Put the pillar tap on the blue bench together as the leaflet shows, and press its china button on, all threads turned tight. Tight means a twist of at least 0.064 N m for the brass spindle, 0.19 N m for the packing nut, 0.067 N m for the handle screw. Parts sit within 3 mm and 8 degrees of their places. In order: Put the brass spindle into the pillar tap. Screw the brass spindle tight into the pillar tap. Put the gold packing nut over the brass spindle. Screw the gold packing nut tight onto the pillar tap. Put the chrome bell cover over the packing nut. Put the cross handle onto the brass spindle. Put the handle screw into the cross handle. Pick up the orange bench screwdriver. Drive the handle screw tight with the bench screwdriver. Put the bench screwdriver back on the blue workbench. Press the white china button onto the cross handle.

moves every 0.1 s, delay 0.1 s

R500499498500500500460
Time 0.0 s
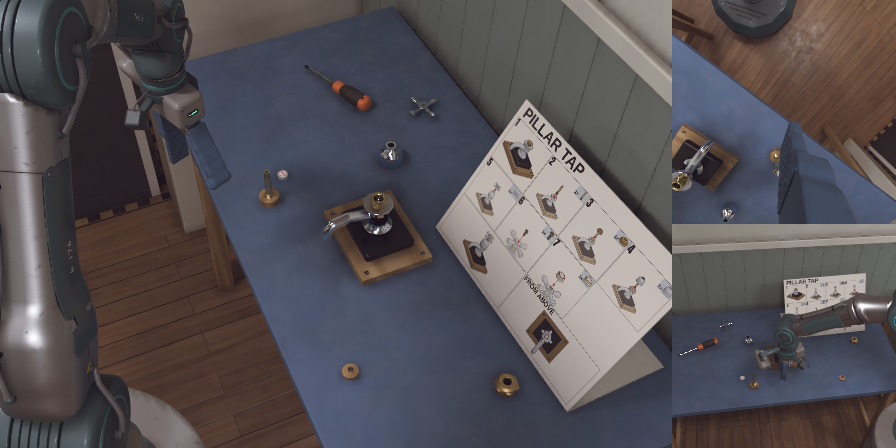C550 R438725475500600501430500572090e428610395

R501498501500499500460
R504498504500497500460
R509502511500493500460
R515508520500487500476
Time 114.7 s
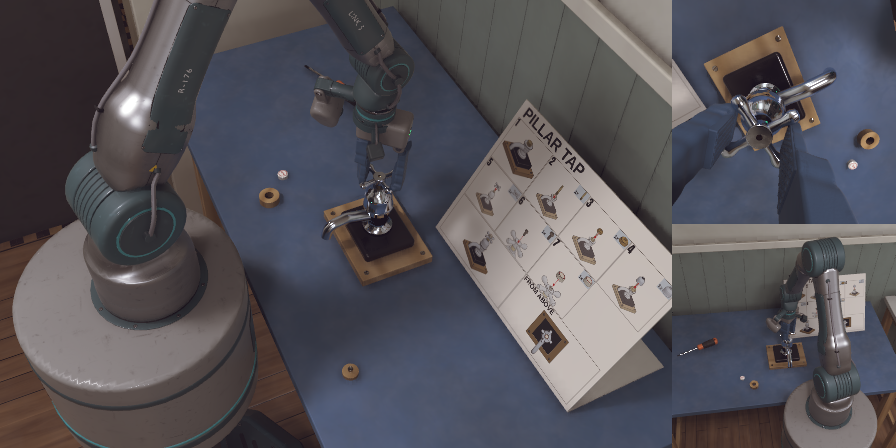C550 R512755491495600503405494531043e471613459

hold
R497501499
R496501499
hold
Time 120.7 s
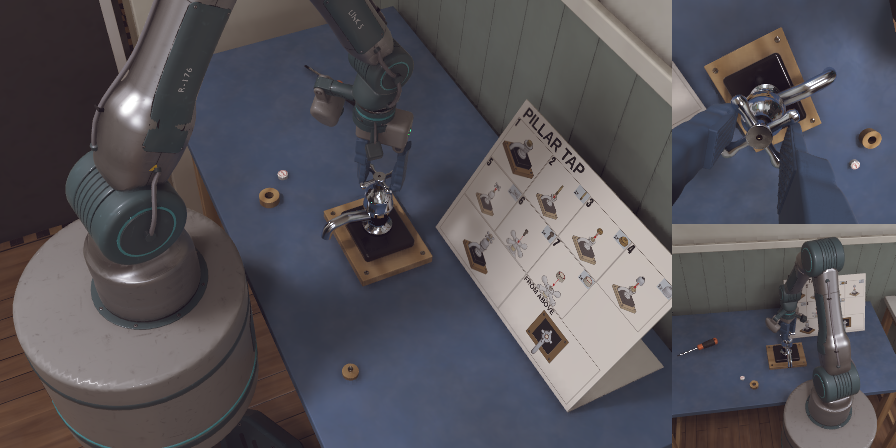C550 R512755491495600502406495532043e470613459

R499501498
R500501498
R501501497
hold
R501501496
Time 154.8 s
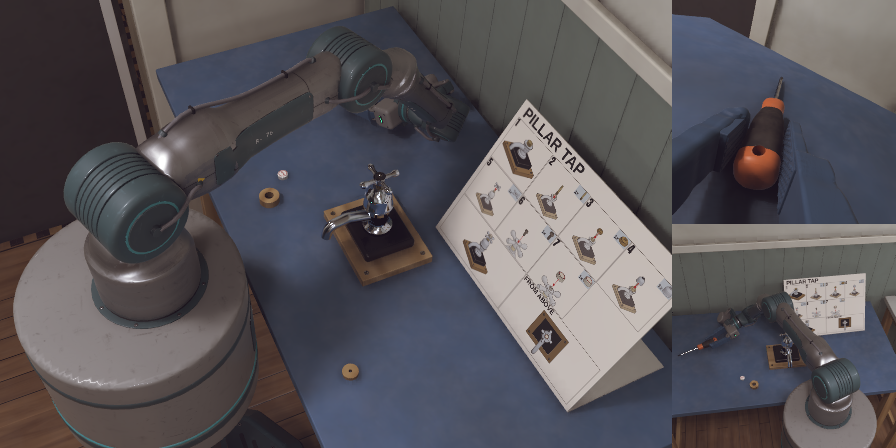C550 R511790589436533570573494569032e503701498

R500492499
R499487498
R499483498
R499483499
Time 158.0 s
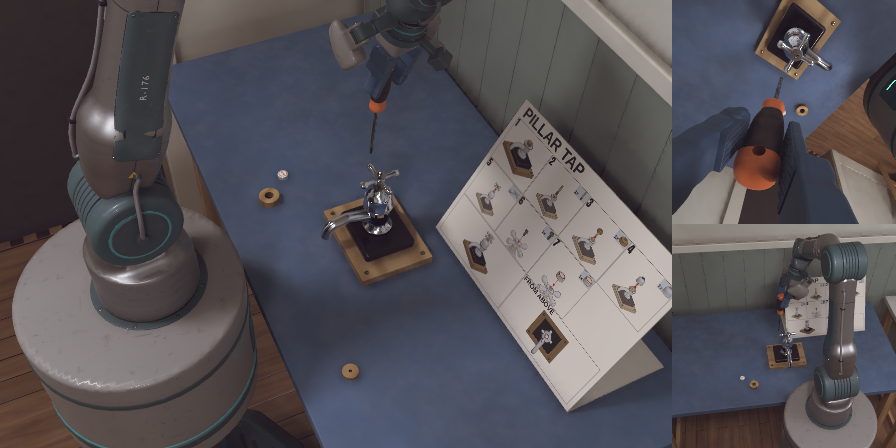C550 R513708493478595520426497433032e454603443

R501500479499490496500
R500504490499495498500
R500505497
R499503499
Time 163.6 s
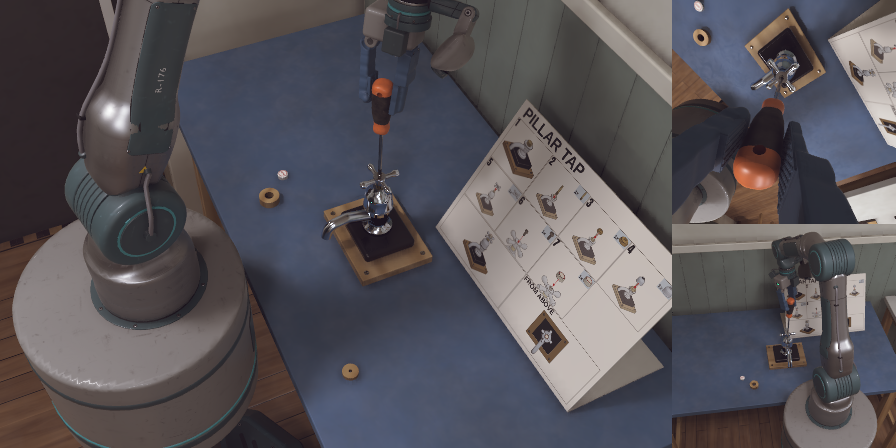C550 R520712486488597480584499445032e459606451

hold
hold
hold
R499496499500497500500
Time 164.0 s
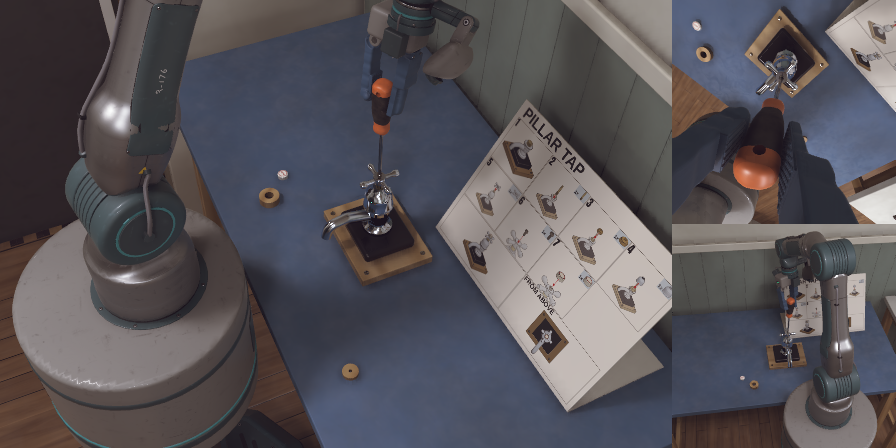C550 R520712486485597482576500436032e460606451

R499492500500493500500
R499492501500487500500
R500495502501481500500
R501497504501471500500
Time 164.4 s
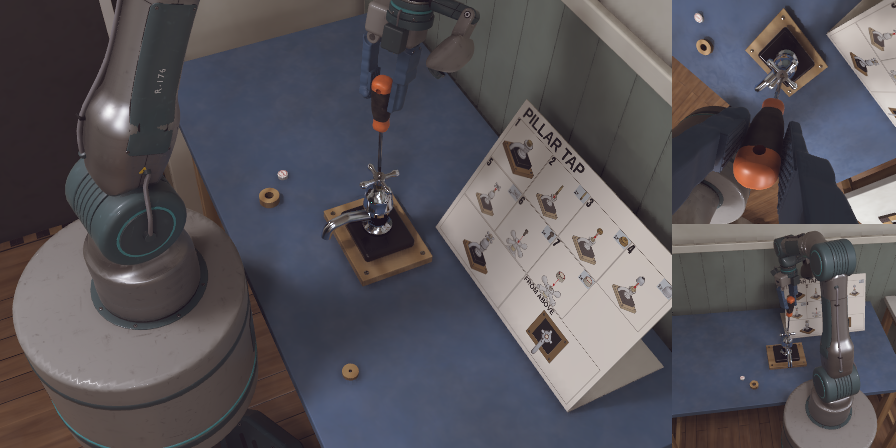C550 R520710486487597480583499444032e458606451

R501498504500461499500
R499499505500453499500
R498499506501449500500
R498498506501447500500
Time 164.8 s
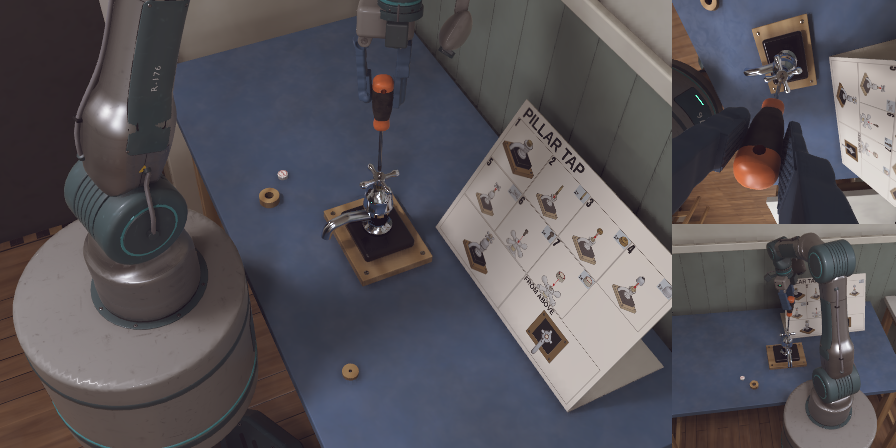C550 R521710488500597476600499497032e454604451

R497498506500446500500
R495498505500446500500
R493499503501446500500
R492499502501446500500
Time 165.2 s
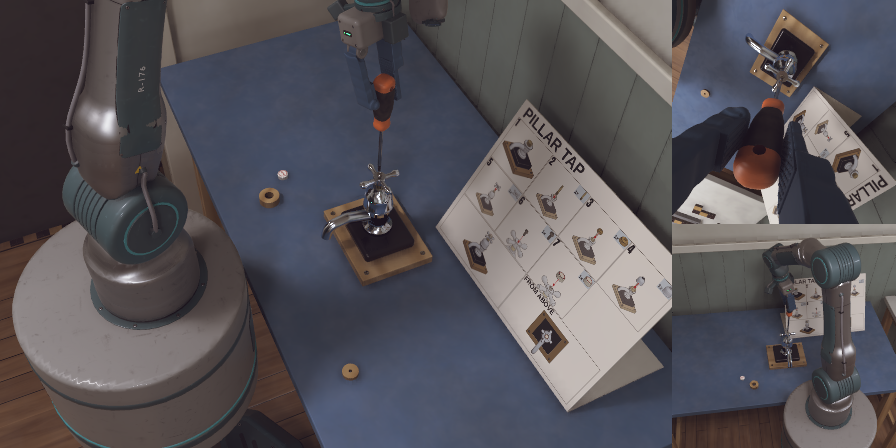C550 R520710492518597483571499571032e447602447

R492498501500447500500
R493498500500448500500
R493499498500450501500
R493499497500452501500
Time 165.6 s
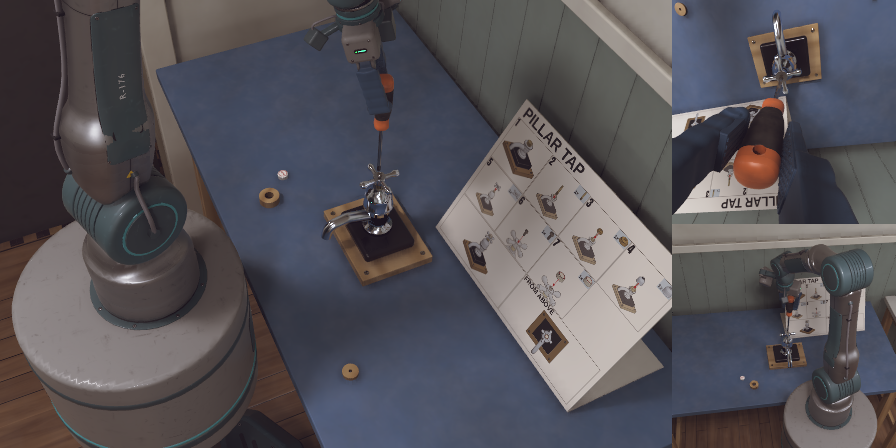C550 R517710493525597501498499600032e438599439

R494498496500454500500
R494498495500454500500
R495499494500454500500
R496499494500454500500
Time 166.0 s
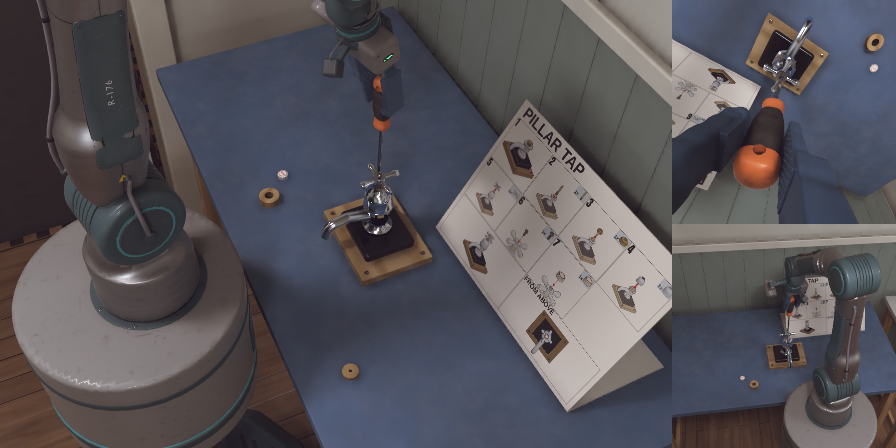C550 R514710491518597517433500574032e435599435

R497498494500453500500
R497498493500451499500
R499499493500449499500
R500499493499447499500
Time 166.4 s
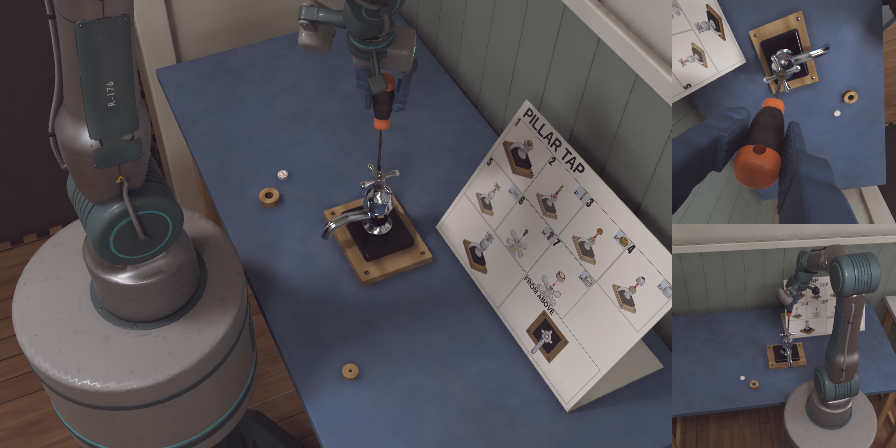C550 R513710489503597525401500512032e438599435

R502500493499446500500
R503500493500446500500
R503500494500452500500
R503500496500460499500
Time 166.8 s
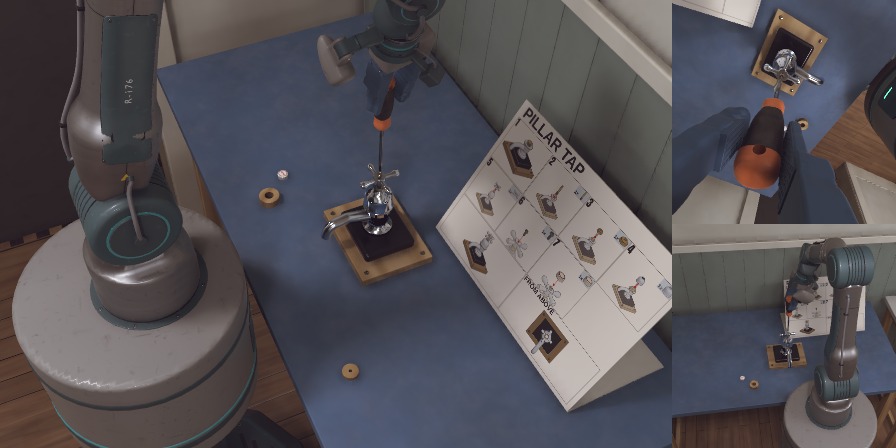C550 R514710486485597519423500437032e449601439

R501500497500475499500
hold
hold
R499500499
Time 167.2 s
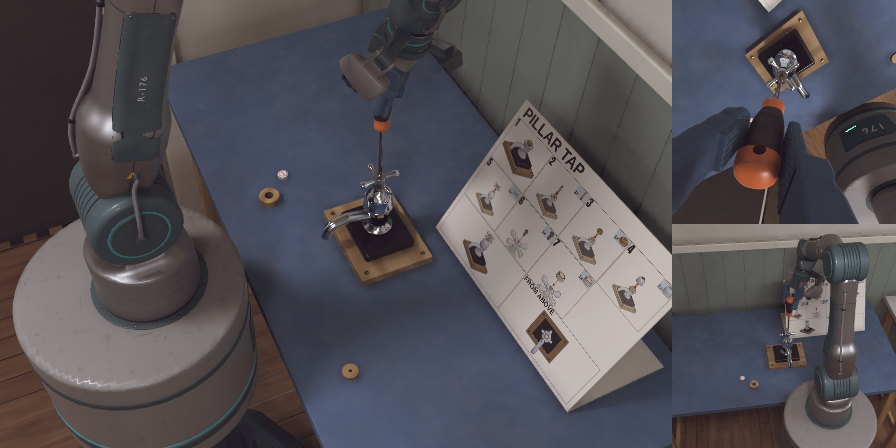C550 R515710485479597512453500412032e453602441

R500501500
R500503500
R499503499500501500500
R498501499500508500500
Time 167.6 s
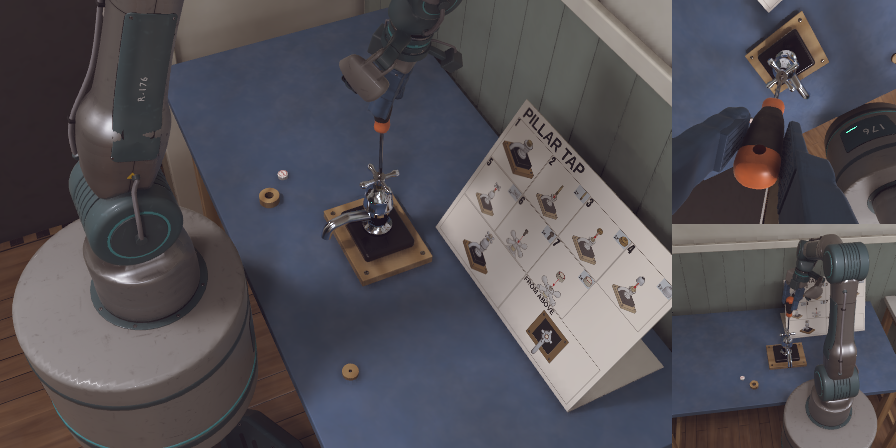C550 R515711485479597512452500412032e454603442

R498500500500518500500
R496500501500530500500
R495499502500539500500
R495499504500547500500
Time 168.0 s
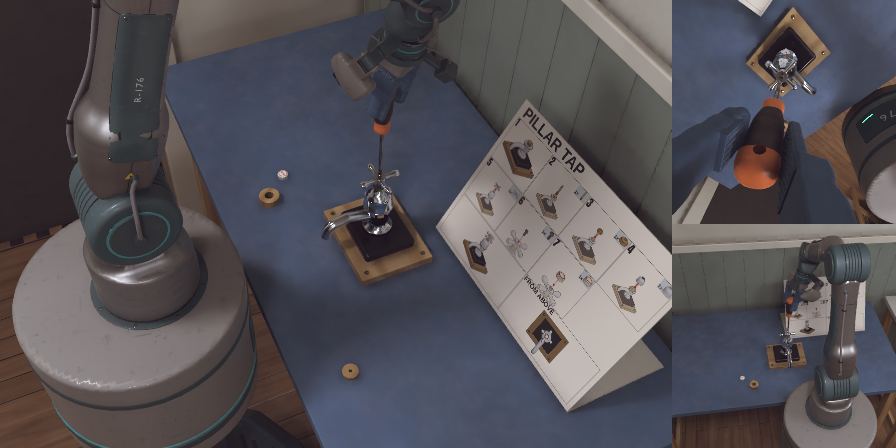C550 R514712485482597518431501428032e451602440

R496500506500552500500
R497500507499554500500
R498500506499554500500
R500500506500551501500
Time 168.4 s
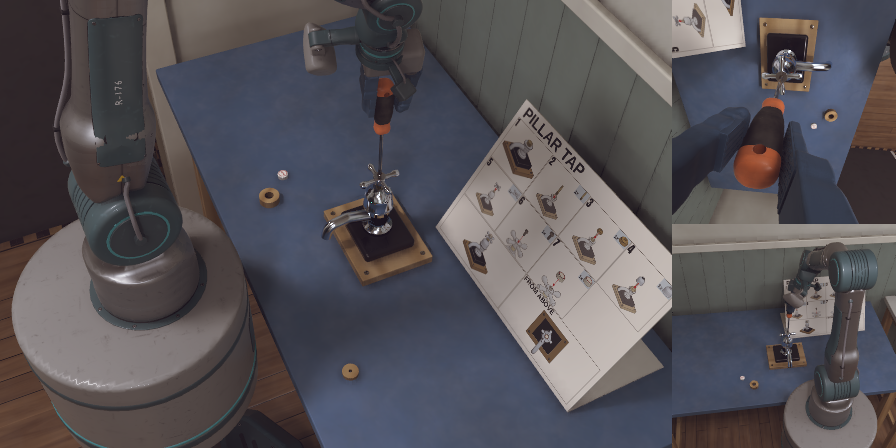C550 R513712488500597525400501495032e441599436

R501500505500548501500
R502500504500545500500
R502500504500544500500
R503500503500544500500
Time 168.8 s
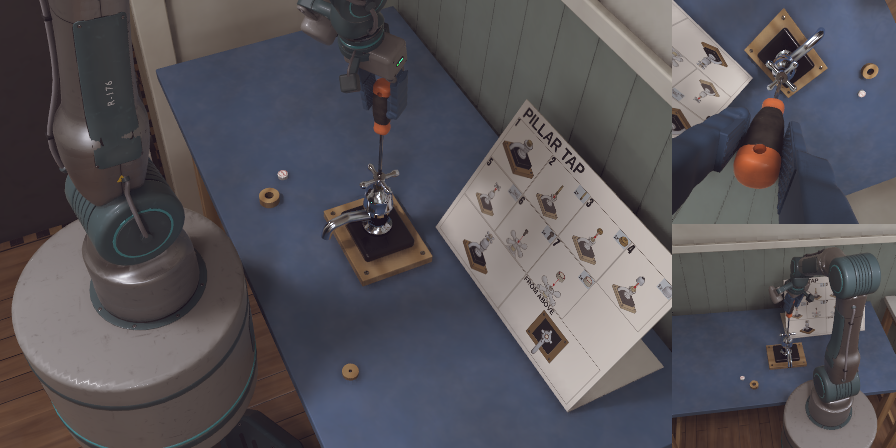C550 R514712491517597519423500564032e436599435

R504500502500545500500
R505500501500546500500
R506500500500548501500
R506500499500550501500
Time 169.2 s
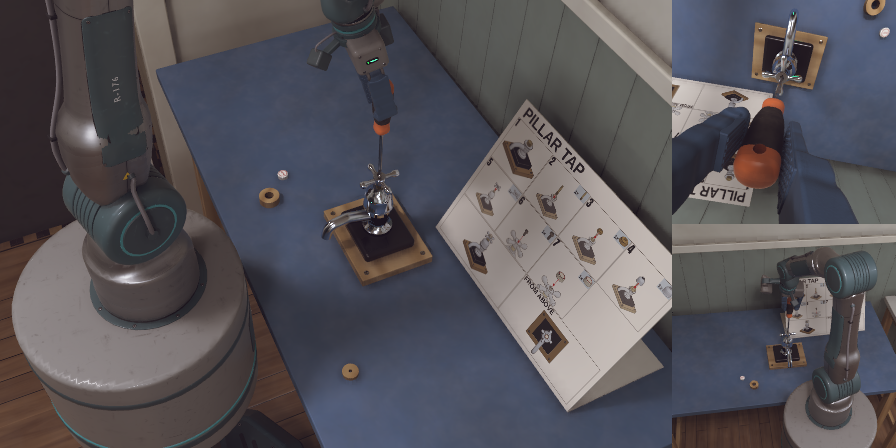C550 R516712492525597505480500598032e438599438

R506500497500552500500
R506500496500554500500
R505500494500555500500
R504500493500555500500
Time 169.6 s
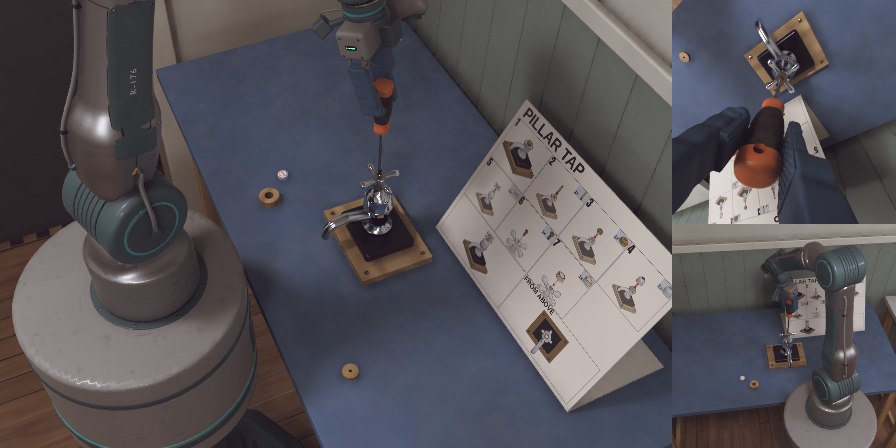C550 R519712492521597487555499583032e445601445

R503500492500555500500
R502500492500555500500
R501500491500555501500
R499500491500555501500
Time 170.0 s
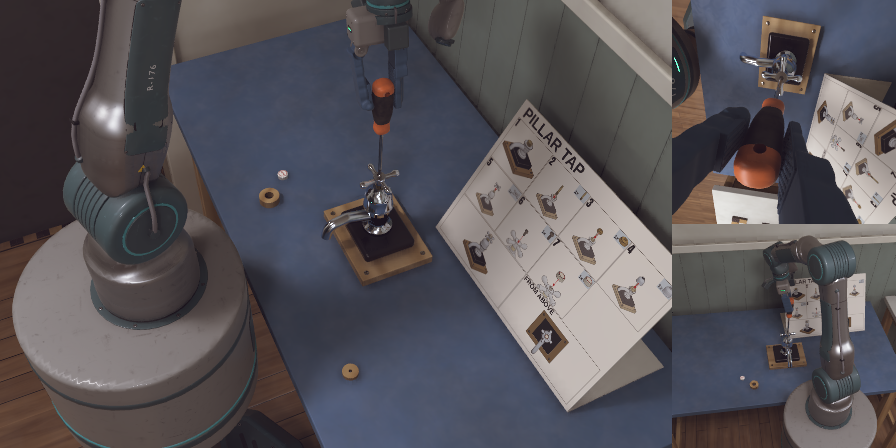C550 R521712489505597476599499515032e454604451

R497500492500550500500
R496500493500543500500
R497500495500529500500
R498500498500512501500
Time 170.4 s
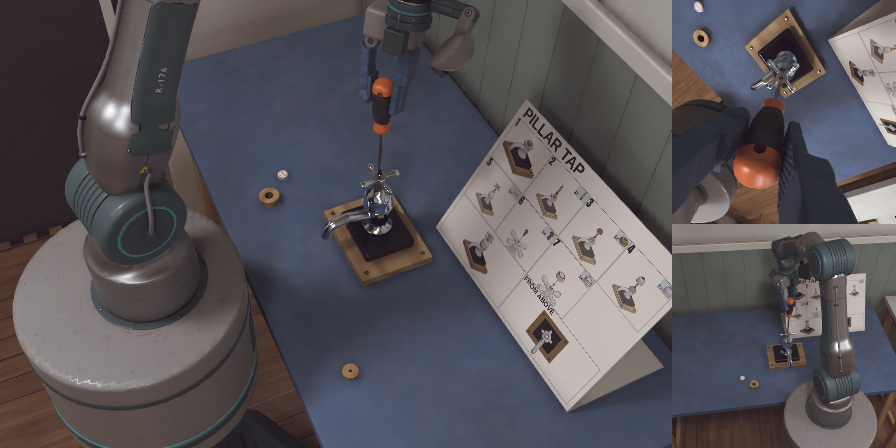C550 R520712486487597480583499444032e459606451

R499500499
hold
R499500499500500500500
R498497499500498500500
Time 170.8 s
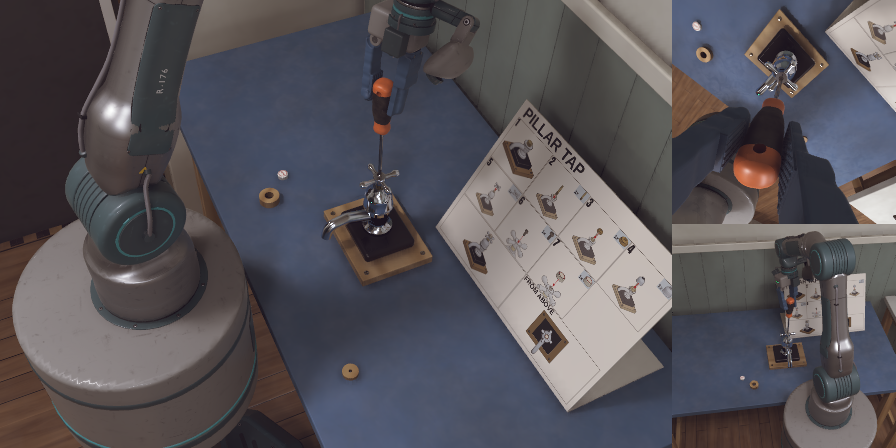C550 R520712486485597482576500435032e460606451

R498493498501495499500
R499492499502490499500
R500494500501484500500
R501497503500474500500
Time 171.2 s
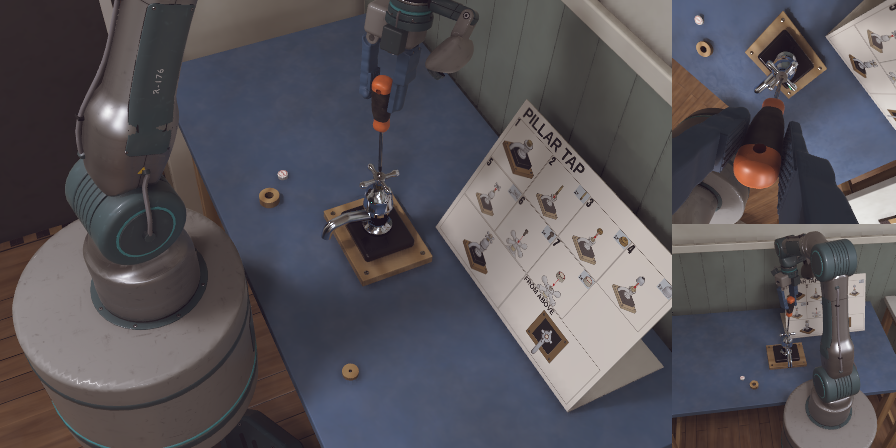C550 R520710486488598482583500444032e458605450

R501498505500465500500
R500498505500456500500
R499499505501450500500
R498499506501447499500
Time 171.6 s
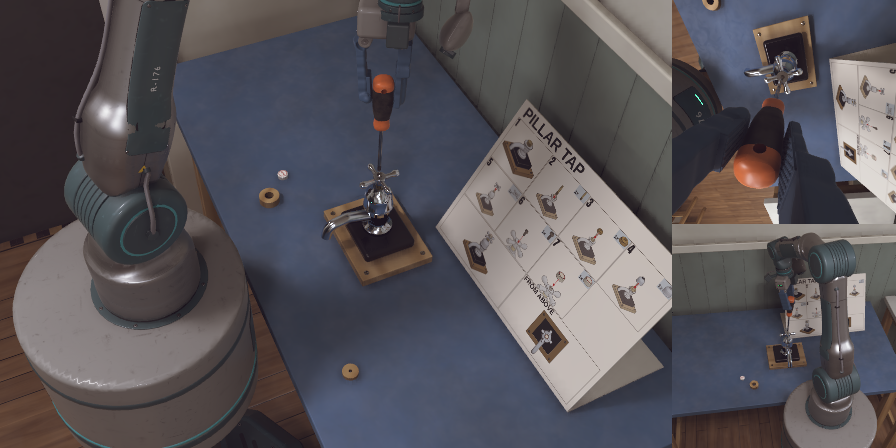C550 R521710488500597477600500499032e455605451

R497498506501446499500
R495498505500446500500
R494498504500446500500
R493498503500447500500
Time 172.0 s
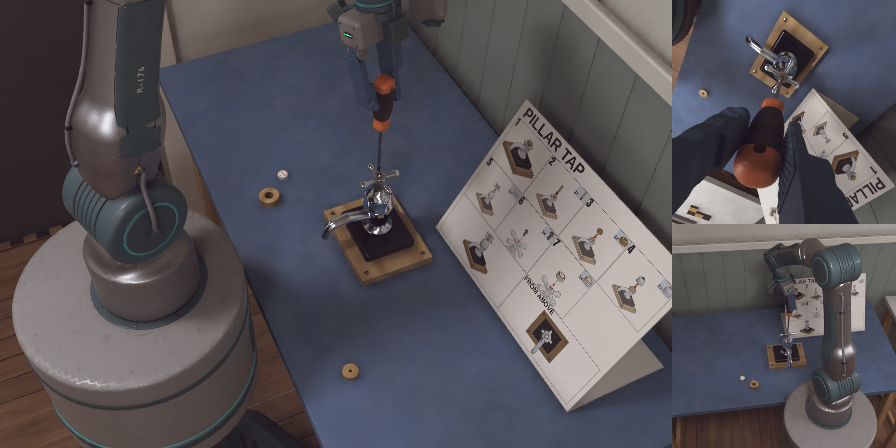C550 R520710491517597484569499572032e447602447

R492498502501447500500
R493499500501447501500
R493499498500449501500
R493498497500451500500
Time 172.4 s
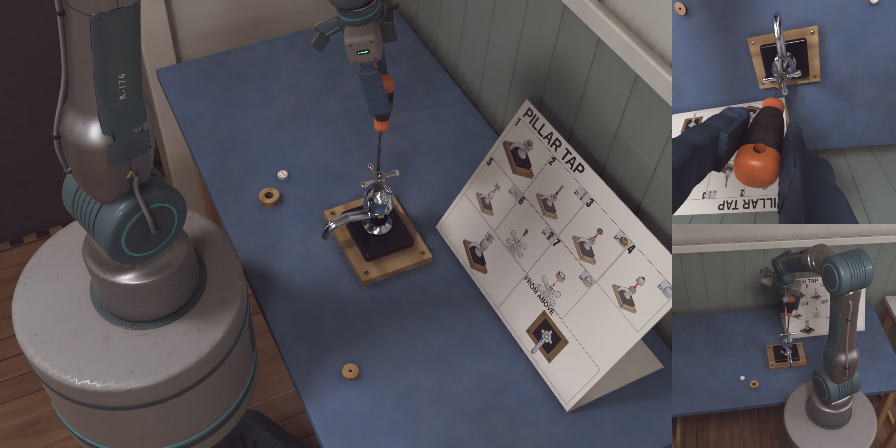C550 R517710492523597502496499600032e440600440

R493498497500452500500
R493498496500452500500
R495499495500452500500
R496499494500453500500
